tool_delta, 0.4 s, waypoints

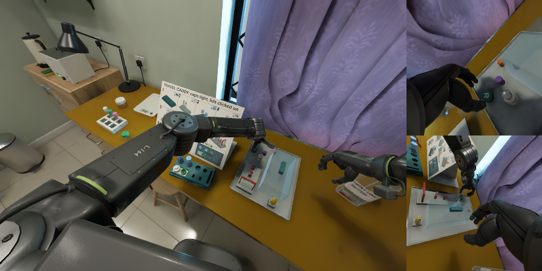R 381 406 202, 0 100 0, -25 0 97, 31, tips 12 18 104, 20 61 105, 6 61 105, -8 34 55, -18 32 50. L 259 559 435, 0 100 0, -63 0 -78, 40, tips 13 -13 104, 20 -66 105, 5 -65 105, -8 -33 56, -18 -33 50. Base. Head 14 49. Camera 1370, 0 75 66, 100 0 0

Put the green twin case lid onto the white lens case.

R500500500500500500499t500499500m500500500r500500500l501500499 L499501540499501499500t500500500i500500500m500500500r500500500l500500499 B500500500 E499500
